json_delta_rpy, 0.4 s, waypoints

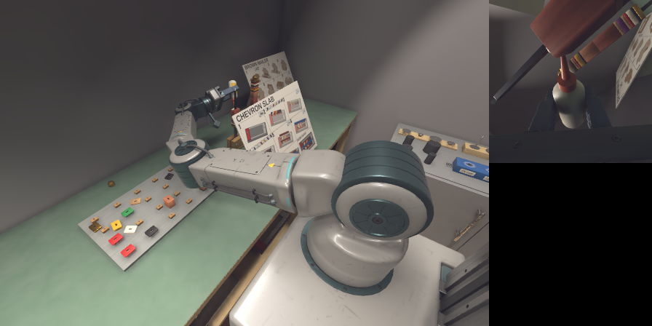R 642 -387 232, -27 -94 19, 55 -31 -78, 31. Base. Camera 82 300 562, 46 -63 -62, -80 -60 1

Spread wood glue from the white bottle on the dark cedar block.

{"arm": {"position": {"x": -3.8, "y": -5.1, "z": -0.1}, "rotation": {"roll": -0.1, "pitch": 0.0, "yaw": 0.0}, "grip": 0.24}}
